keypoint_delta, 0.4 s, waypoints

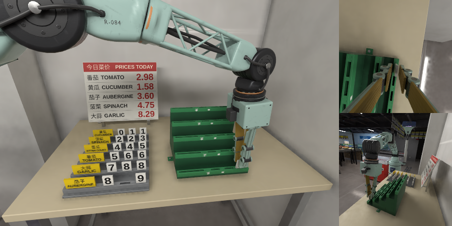R 267 400 484, 10 99 1, 12 0 -99, 22. Base. Camera 456, 1 41 91, 100 -1 0

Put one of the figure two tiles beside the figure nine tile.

R499478500496500501496500501 B499500500
